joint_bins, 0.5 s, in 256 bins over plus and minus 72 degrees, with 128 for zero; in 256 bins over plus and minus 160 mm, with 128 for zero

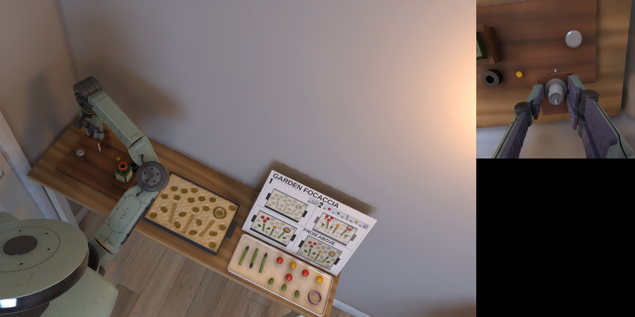R joints 10 113 -81 85 -68 100 -102, 658 315 153, 0 0 -100, 0 100 0, 32. Torso joints 618. Base. Camera 95 -355 1397, 54 11 -84, 49 -85 20

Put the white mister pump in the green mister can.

128 128 128 128 128 128 129 1 128 128 128 128
